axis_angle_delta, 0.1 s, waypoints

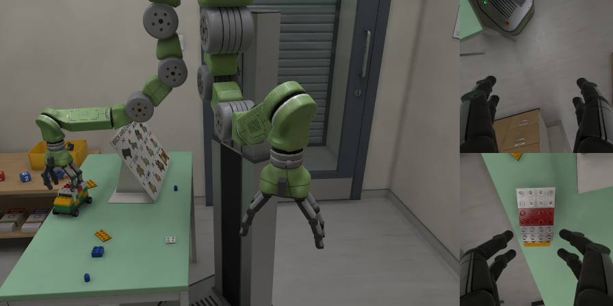R 443 -360 838, -1 -2 -100, -72 69 0, 75, tips 19 -45 147, 18 45 146, -18 45 147, -18 -45 146. L 179 555 1066, 0 0 -100, -65 76 0, 126, tips 18 74 147, 18 -74 147, -18 -74 147, -18 74 147. Base. Camera 611 1027 1507, -50 -77 -40, -84 55 0

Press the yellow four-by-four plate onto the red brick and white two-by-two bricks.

right position: 0.0 0.0 0.0; rotation: 1.00 -0.06 -0.04 0.6; gripper: 10.2; thumb: 0.0 -1.6 0.2; index: 0.0 1.8 0.2; middle: 0.0 2.0 0.2; ring: 0.0 -2.0 0.2
left position: -0.1 0.1 0.0
base: 0.0 0.0 0.0
